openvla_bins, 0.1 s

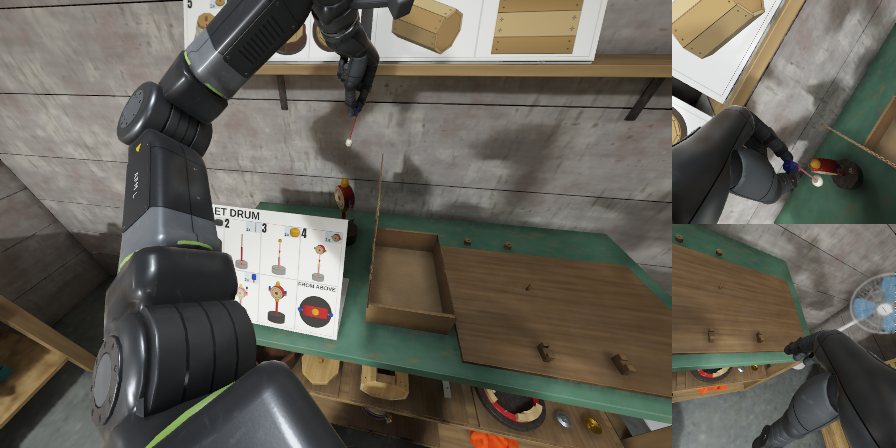R 446 214 233, 2 78 63, 74 -43 51, 96, tips 15 -12 123, 21 106 124, 4 106 125, -13 107 122, -28 104 102. L 39 -233 475, -8 67 74, -57 58 -58, 3, tips 16 -33 124, 17 -57 126, 7 -45 63, -10 -43 56, -22 -42 51. Base. Head 48 38. Camera 598, -2 -78 -63

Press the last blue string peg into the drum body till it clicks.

128 128 128 128 128 128 255 128 128 128 128 128 128 128 128 128 128 128 128 128 128 128 129 128 128 128 128 128 0 128 128 128 128 128 128 128 128 128 128 128 128 128 128 128 128 128 128 128 128
